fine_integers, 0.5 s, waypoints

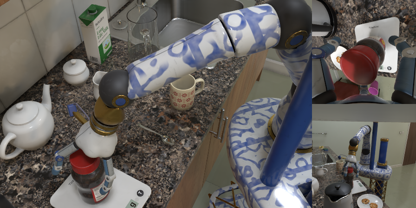R 31 612 135, -1 42 -91, 4 -91 -42, 118, tips 0 -65 147, 59 34 147, -58 34 147. Camera -405 550 796, 65 -17 -74, -27 -96 -2
3117,61250,13501,-27063,-649,49,11776,0,-6469,14697,5931,3415,14693,-5841,3386,14708

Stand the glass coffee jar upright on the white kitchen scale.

3178,59986,18701,-27063,-647,60,12225,0,-6835,14681,6045,3500,14691,-6055,3518,14655
